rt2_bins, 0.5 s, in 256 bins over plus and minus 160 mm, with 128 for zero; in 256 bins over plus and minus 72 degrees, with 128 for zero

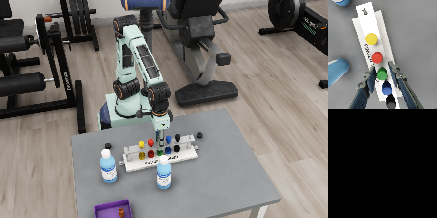R 408 74 986, 0 0 -100, -100 0 0, 36. Base. Camera 1325 -162 2034, -72 20 -67, 26 97 1

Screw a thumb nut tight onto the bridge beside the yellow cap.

0 128 128 132 128 128 128 163 128 128 128
